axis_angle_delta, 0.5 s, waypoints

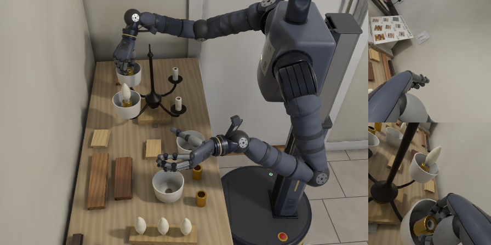R 651 -148 996, 0 0 -100, 34 94 0, 23, tips 15 20 124, 16 73 125, 7 45 69, -10 41 63, -21 41 57. L 451 387 1130, 96 -25 13, -25 -97 -1, 96, tips 15 12 123, 21 -106 124, 4 -106 125, -13 -107 122, -28 -104 102. Base. Camera 389 1093 1894, 2 -72 -69, -100 -3 0

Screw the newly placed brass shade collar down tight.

right position: 0.0 0.0 0.0; gripper: 0.0; thumb: -1.1 2.0 0.0; index: 1.3 -1.9 -0.2; middle: 0.0 0.0 -0.1; ring: 0.0 0.0 0.0; little: 0.0 0.0 0.0
left position: 0.0 0.0 0.0
base: 0.0 0.0 0.0
